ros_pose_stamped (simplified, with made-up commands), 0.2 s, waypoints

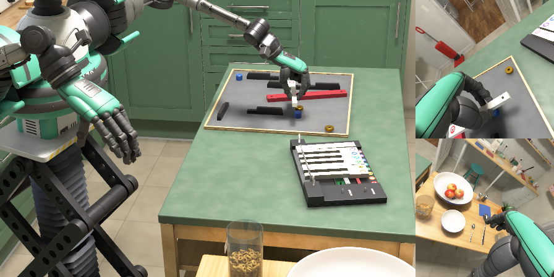R 402 -332 339, 1 0 -100, 100 1 1, 96, tips 15 -12 123, 21 106 124, 4 106 125, -13 107 122, -28 104 102. L 436 536 89, 1 2 -100, -91 -42 -2, 8, tips 15 -35 124, 24 -57 126, 7 -58 125, -10 -43 56, -22 -42 51. Base. Camera 1086 -1215 915, -42 78 -46, 89 45 -4
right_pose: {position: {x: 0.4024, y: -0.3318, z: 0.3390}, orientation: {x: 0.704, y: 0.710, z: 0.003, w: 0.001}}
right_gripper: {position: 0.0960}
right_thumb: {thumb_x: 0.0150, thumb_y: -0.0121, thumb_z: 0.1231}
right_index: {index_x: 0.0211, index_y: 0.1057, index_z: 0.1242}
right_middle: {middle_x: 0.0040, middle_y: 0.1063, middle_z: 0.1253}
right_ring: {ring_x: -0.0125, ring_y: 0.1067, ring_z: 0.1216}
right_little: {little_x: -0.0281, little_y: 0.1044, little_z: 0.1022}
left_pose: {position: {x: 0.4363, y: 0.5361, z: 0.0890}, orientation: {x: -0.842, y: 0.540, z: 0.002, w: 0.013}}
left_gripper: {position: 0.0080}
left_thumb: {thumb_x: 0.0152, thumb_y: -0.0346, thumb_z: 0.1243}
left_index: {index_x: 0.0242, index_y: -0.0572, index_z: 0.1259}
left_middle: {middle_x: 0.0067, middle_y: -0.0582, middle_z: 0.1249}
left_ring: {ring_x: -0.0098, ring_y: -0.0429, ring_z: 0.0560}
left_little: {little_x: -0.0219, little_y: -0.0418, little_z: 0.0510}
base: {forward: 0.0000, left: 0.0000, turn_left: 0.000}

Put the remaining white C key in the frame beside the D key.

right_thumb: {thumb_x: 0.0149, thumb_y: -0.0120, thumb_z: 0.1231}
left_pose: {position: {x: 0.4664, y: 0.4887, z: 0.0887}, orientation: {x: -0.778, y: 0.628, z: 0.000, w: 0.013}}
left_gripper: {position: 0.0000}
left_thumb: {thumb_x: 0.0187, thumb_y: -0.0527, thumb_z: 0.1183}
left_index: {index_x: 0.0219, index_y: -0.0467, index_z: 0.1220}
left_middle: {middle_x: 0.0062, middle_y: -0.0506, middle_z: 0.1219}
left_ring: {ring_x: -0.0099, ring_y: -0.0432, ring_z: 0.0560}
left_little: {little_x: -0.0215, little_y: -0.0418, little_z: 0.0509}
base: {forward: 0.0000, left: -0.0001, turn_left: 0.000}
